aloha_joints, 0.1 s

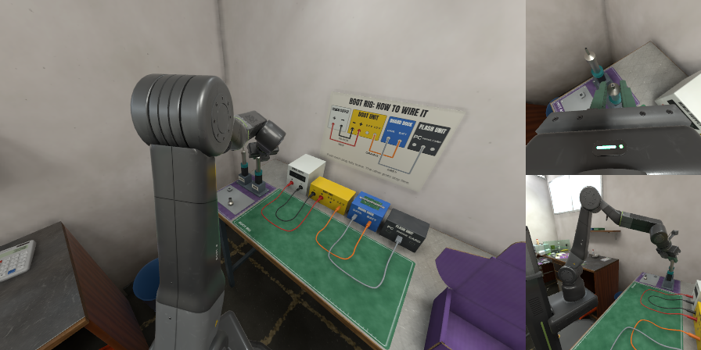R joints 49 29 73 34 40 132, 501 -468 191, 69 -25 -68, -34 -94 0, 23. Torso joints 347. Base. Head -36 34. Camera -98 -54 587, 67 -49 -56, -59 -81 0
[0.854, 0.512, 1.276, 0.590, 0.693, 2.303, 0.21, 0.347, 0.000, 0.000, 0.000, -0.633, 0.596]

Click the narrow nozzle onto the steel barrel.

[0.853, 0.521, 1.286, 0.600, 0.679, 2.289, 0.00, 0.347, 0.000, 0.000, 0.000, -0.632, 0.596]
